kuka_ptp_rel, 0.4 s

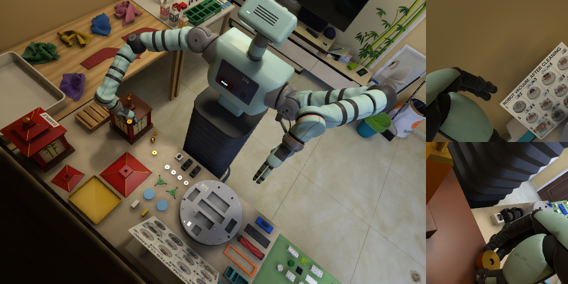R joints 31 63 -51 79 137 -93 -83, 352 -349 194, 0 0 -100, -47 88 0, 18, tips 13 23 104, 20 53 106, 5 54 105. L joints 11 137 10 122 134 -61 58, 366 292 640, 1 0 -100, -100 -1 -1, 81, tips 13 10 103, 18 -89 104, 3 -90 105. Torso joints 440. Base. Camera 816 234 1320, -51 -15 -85, -59 77 22

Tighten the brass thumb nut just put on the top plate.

R: PTP_REL {A1 -10.50, A2 6.27, A3 5.71, A4 10.22, A5 -8.10, A6 27.13, A7 14.97}
R: GRIP(3.3)
R: SET_thumb({thumb_x -0.2, thumb_y 3.3, thumb_z -0.5})
R: SET_index({index_x -0.7, index_y -1.4, index_z -0.3})
R: SET_middle({middle_x 0.8, middle_y -1.2, middle_z -0.4})
L: PTP_REL {A1 0.13, A2 -0.03, A3 -0.05, A4 0.04, A5 0.03, A6 -0.07, A7 0.02}
